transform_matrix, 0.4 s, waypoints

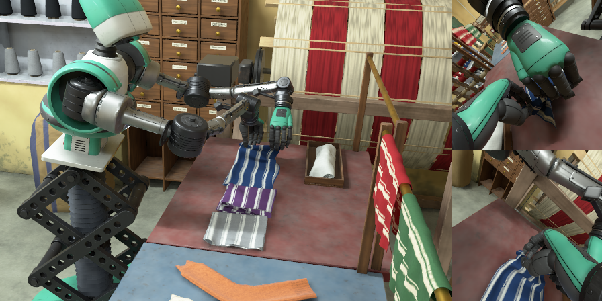R 500 155 867, 1 5 -100, 14 99 5, 1, tips 16 42 122, 21 57 124, 4 58 124, -12 54 122, -28 56 110. L 600 147 868, -2 -7 -100, 14 99 -7, 0, tips 16 -42 122, 21 -56 125, 4 -58 124, -12 -54 122, -28 -55 109. Base. Camera 478 -1451 1513, -3 92 -39, 100 4 3
right matrix: -0.990 0.144 0.012 0.500 0.144 0.988 0.050 0.155 -0.004 0.051 -0.999 0.867; gripper: 0.001; thumb: 0.016 0.042 0.122; index: 0.021 0.057 0.124; middle: 0.004 0.058 0.124; ring: -0.012 0.054 0.122; little: -0.028 0.056 0.110
left matrix: -0.991 0.136 -0.017 0.600 0.137 0.988 -0.066 0.147 0.008 -0.068 -0.998 0.868; gripper: 0.000; thumb: 0.016 -0.042 0.122; index: 0.021 -0.056 0.125; middle: 0.004 -0.058 0.124; ring: -0.012 -0.054 0.122; little: -0.028 -0.055 0.109
base: 0.000 0.000 0.000

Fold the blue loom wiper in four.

right matrix: -0.989 0.145 0.014 0.491 0.145 0.986 0.086 0.107 -0.002 0.088 -0.996 0.884; gripper: 0.000; thumb: 0.017 0.048 0.120; index: 0.021 0.052 0.123; middle: 0.004 0.056 0.124
left matrix: -0.991 0.137 -0.012 0.591 0.137 0.991 0.004 0.097 0.013 0.002 -1.000 0.886; gripper: 0.001; thumb: 0.016 -0.049 0.120; index: 0.020 -0.052 0.123; middle: 0.004 -0.057 0.124
